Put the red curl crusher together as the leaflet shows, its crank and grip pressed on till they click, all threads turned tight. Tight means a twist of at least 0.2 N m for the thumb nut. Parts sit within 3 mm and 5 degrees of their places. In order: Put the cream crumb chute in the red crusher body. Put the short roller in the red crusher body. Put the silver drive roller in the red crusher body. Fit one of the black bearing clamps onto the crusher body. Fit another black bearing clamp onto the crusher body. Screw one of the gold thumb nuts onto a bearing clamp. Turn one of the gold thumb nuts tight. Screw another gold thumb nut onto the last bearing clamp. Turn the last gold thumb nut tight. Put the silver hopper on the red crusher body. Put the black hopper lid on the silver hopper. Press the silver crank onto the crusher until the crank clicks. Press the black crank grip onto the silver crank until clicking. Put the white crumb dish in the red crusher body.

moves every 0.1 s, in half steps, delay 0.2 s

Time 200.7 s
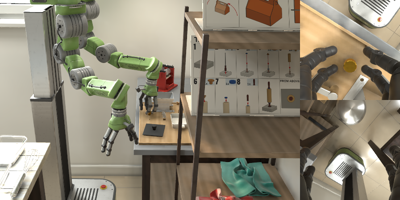C524 R472700575500600500423500436126t518426647i518574647m482574647r482426647e425646636 L502713689487599493450500587042t518529647i518471646m482471647r482529647e443644733

hold
hold
hold
hold
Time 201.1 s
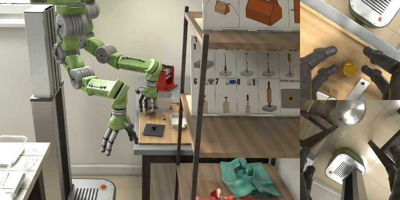C524 R472700575500600500423500436126t518426647i518574647m482574647r482426647e425646637 L501714689488599493450500587042t518529647i518471646m482471647r482529647e443644733

hold
L499498504
hold
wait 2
L497498500t500494500i500505500m500506500r500494500
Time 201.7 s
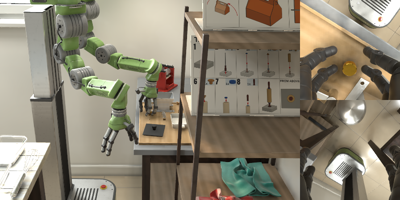C524 R472700575500600500423500436126t518426647i518574647m482574647r482426647e425646636 L501714689488599493450500587042t518529647i518471646m482471647r482529647e443644733

Lt500489500i500511500m500511500r500489500
Lt500489500i500511500m500512500r500488500
Lt500498499i500503499m500504499r500497499
Lt500495498i500507498m500508497r500492497
Lt500492497i500511496m500513495r500487495
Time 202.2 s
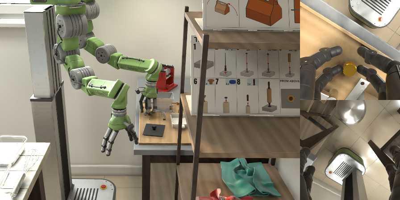C524 R472700575500600500423500436126t518426647i518574647m482574647r482426647e425646636 L501714689488599493450500587021t518518646i518481646m482480647r482520647e443644733

Lt500491497i500513496m500515495r500485495
Li500508497
L497494503
L497474503i500501500
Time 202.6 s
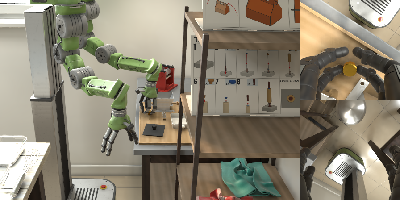C524 R472700575500600500423500436126t518426647i518574647m482574647r482426647e425646636 L501714689488599493450500587001t518510643i518492642m482482646r482518646e443644733

L500450503500494497500
L504432507497476489500
L506424514494456483500
L510420518493444479500
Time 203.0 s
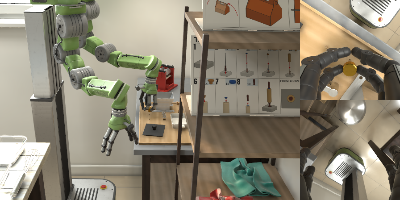C524 R472700575500600500423500436126t518426647i518574647m482574647r482426647e425646636 L502705689492599492444502583000t518509643i518493642m482482646r482518646e441642734

L514418522490440479500
Re500498500 L520422528488440480500e466502523
L525424532486440480500
L529434542484442482500
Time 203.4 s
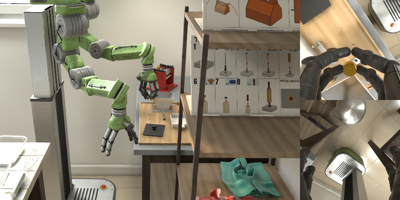C524 R471700576500600500423500436126t518426647i518574647m482574647r482426647e425646636 L506689693512598485417518553000t518509643i518493642m482482646r482518646e432640740

L535442553484442482500
L538456567484440482500
L539468574484440485500
L542480580483438486500
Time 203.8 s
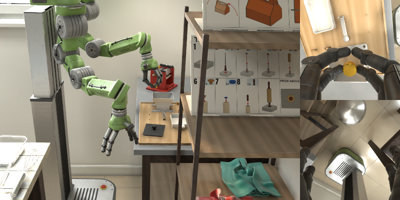C524 R472700575500600500423500436126t518426647i518574647m482574647r482426647e425645636 L514677704531593482406533512000t518509643i518493642m482482646r482518646e426640744

L545490583481440488500
L545498586481440488500
L547500587481438490500
L542500588482438493500
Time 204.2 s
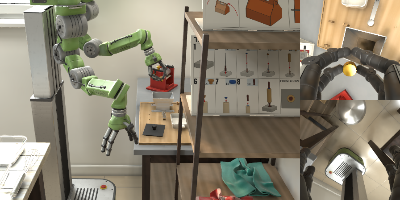C524 R472700576500600500423500436126t518426647i518574647m482574647r482426647e425645636 L524674720546588487414539467000t518509643i518493642m482482646r482518646e424641747

L540498591480438495500
L533500596480438497500
L528500597480438500500
L524498599480438503500
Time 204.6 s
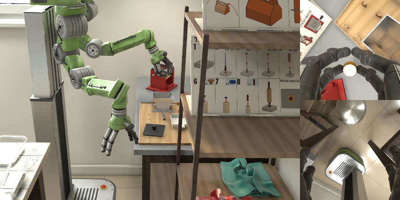C524 R472700576500600500423500436126t518426647i518574647m482574647r482426647e425645636 L533674739552586496439533428000t518509643i518493642m482482646r482518646e426641748

L521498599480438506500
L514498597482440507500
L509498597482440510500
L506498598483438512500
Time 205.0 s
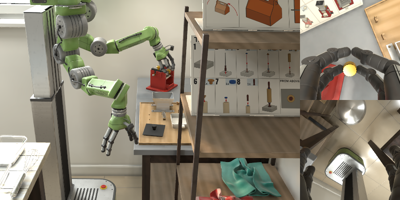C524 R472700576500600500423500436126t518426647i518574647m482574647r482426647e425645636 L538674759548588505475519405000t518509643i518493642m482482646r482518646e433638750

L506498595483438512500
L504498593483438512500
L504496593485440513500
L503496592485440513500
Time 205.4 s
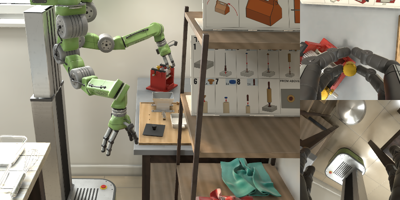C524 R472700576500600500423500436126t518426647i518574647m482574647r482426647e425645636 L539674779536592512518506402000t518509643i518493642m482482646r482518646e443633755

L501496593486438514500
L497498592486438514500
L494496589487440513500
L489496581490444510500
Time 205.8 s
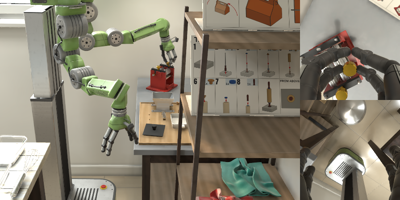C524 R472700576500600500423500436126t518426647i518574647m482574647r482426647e425645637 L540674798520597514557500418000t518509643i518493642m482482646r482518646e455625764

L487496568492452509500
L487498548494464506500
L491496533496476504500
L493498516
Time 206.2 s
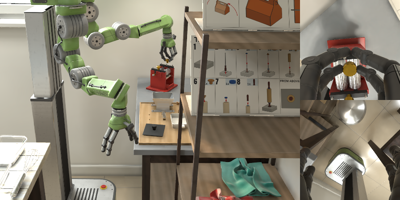C524 R472700576500600500423500436126t518426647i518574647m482574647r482426647e424645637 L538674813509599512582500442000t518509643i518493642m482482646r482518646e463618772

hold
hold
hold
hold
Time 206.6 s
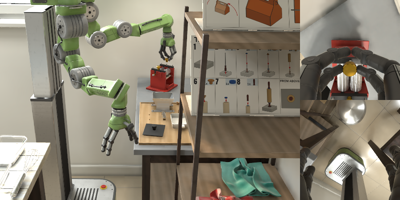C524 R472700576500600500423500436126t518426647i518574647m482574647r482426647e424645637 L537674815507599511584500446000t518509643i518493642m482482646r482518646e464617773

hold
L499498499
L497498497
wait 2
L499498499
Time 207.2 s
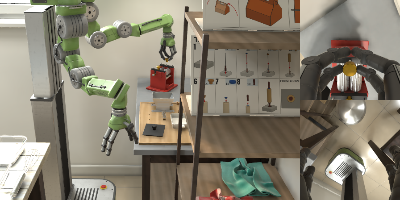C524 R472700576500600500423500436126t518426647i518574647m482574647r482426647e425645637 L537674815507599512584500446000t518509643i518493642m482482646r482518646e463617773

hold
L499500499
L497504497501500501500
L497508497
L497514497
L497516500
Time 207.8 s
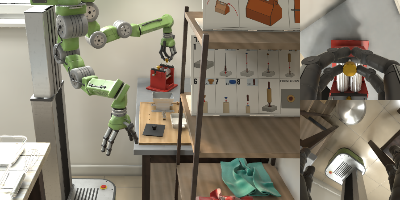C524 R472700576500600500423500436126t518426647i518574647m482574647r482426647e425645637 L537675814507599512584501446000t518509643i518493642m482482646r482518646e464618773

L497516500
L497510500
L497506500
hold
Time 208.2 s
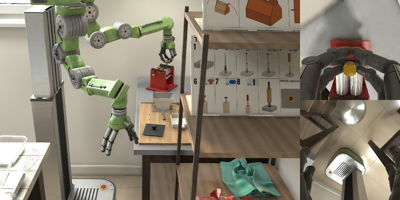C524 R472700576500600500423500436126t518426647i518574647m482574647r482426647e425645637 L537678814507599512584501446000t518509643i518493642m482482646r482518646e464619773

hold
L503498494500550500500t500495498i500506497m500521491r500480492
L507500490500600500500t500493497i500510495m500524489r500476490
L507500487500624500500m500525489r500476489
L503498486500626500500t500501500i500501500m500516494r500485494
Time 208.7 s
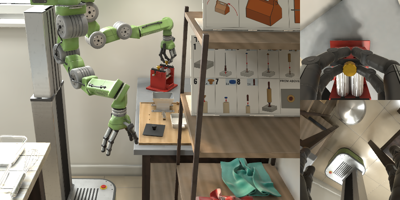C524 R472700576500600500423500436126t518426647i518574647m482574647r482426647e425645637 L538679814509599511570501429000t518508642i518495641m482482646r482518646e463621773

L500498486499624499500t500507503i500490504m500506499r500495499
L498498484499624499500t500509503i500488504m500503499r500498499
L493500485499626499500t500504502i500493502m500507498r500493498
L490500485500628500500t500494497i500508496m500517493r500483493
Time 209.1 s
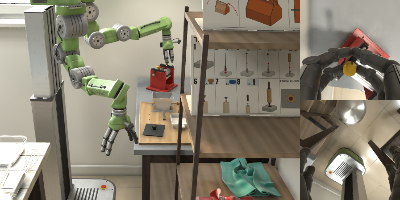C524 R472700576500600500423500436126t518426647i518574647m482574647r482426647e425645637 L539679810514599499490501401005t518512644i518491643m482481646r482519646e463623775

L487498487500626500500t500486494i500519491m500526488r500475489
L487498490500626500500i500516493
L484498493499624499500t500494498i500509496m500525489
L484498496499624499500t500501501i500499501m500516495r500485495
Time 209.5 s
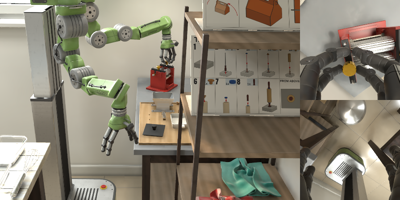C524 R472700576500600500423500436126t518426647i518574647m482574647r482426647e425645637 L537679807508599489416501446000t518507642i518496640m482482646r482517645e465623777

L483498500500626500500t500508503i500489504m500506499r500495499
L483498503500626500500t500509503i500487504m500503499r500498499
L485500504500624500500t500505501i500493502m500507498r500494498
L486500509500626500500t500494498i500508497m500517494r500484494
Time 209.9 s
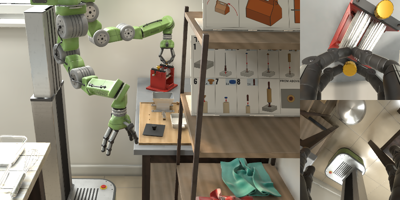C524 R472700576500600500423500436126t518426647i518574647m482574647r482426647e425645637 L534679807497599486405501532006t518512644i518490643m482481646r482518646e469623778

L489498511500626500500t500486494i500519492m500525489r500475489
L490498513500626500500
L495498514501626499500t500494497i500509496
L497498514501624499500t500501500i500500501m500516494r500484494e501524487
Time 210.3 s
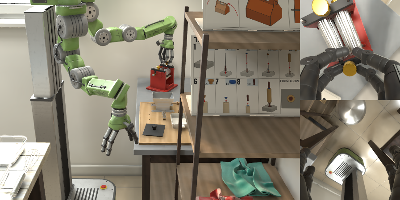C524 R472700576500600500423500436126t518426647i518574647m482574647r482426647e424645637 L531679809487599494466502594000t518507642i518495641m482482646r482518646e471627778

Re501498499 L500498514503626500500t500508503i500490504m500506498r500495499e500528489
L504498513501626501500t500509503i500487504m500503499r500498499
L509498511500626500500t500504502i500493502m500507498r500493498
L510500510500624500500t500493498i500508497m500517494r500483494
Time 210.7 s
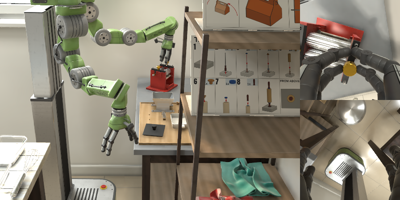C524 R472700576500600500423500436126t518426647i518574647m482574647r482426647e424645637 L532679813487599507551501586005t518512644i518491643m482481646r482518646e471633776

L511500505501626499500t500486494i500519491m500525489r500475489
L511500503500618500500
L507498501500576500500t500495497i500508496m500524489r500477489
L501498501500530500500t500502501i500498501m500515494r500486495
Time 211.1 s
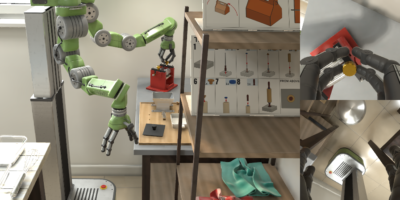C524 R472700576500600500423500436126t518426647i518574647m482574647r482426647e424645637 L534679815497599514599501515000t518507642i518495640m482482646r482517646e469640775

Lt500509504i500489505m500505499r500496499
Lt500510503i500487505m500503499r500498499
Lt500507502
L497500500t500505501i500493501m500501499r500500499
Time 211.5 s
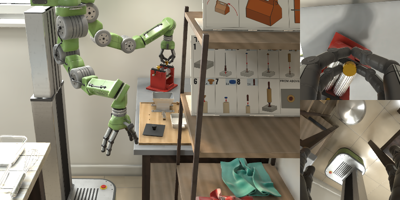C524 R472700576500600500423500436126t518426647i518574647m482574647r482426647e424645637 L535679815500599514600501491007t518513644i518489643m482481646r482518646e469641775

Lt500507501i500492501m500496500r500504500
Lt500509501i500491501m500493500r500507501
Lt500507501m500493501r500507501
hold
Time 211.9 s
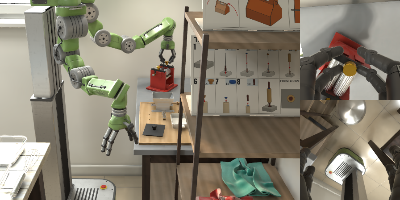C524 R472700576500600500423500436126t518426647i518574647m482574647r482426647e424645637 L535679815500599514600501492027t518521646i518479646m482479646r482521646e469641775

L497498500500492500500m500498500
L492498500500454500500
L486498497500412500500
L483498495500388500500
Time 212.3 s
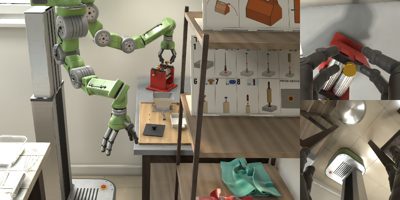C524 R472700576500600500423500436126t518426647i518574647m482574647r482426647e424645637 L535679815499599514600501497037t518527647i518474646m482473647r482527647e470640775

L484498493500382500500
L486498492500380500500e509466508
L489498489500382500500
L491498486500382500500
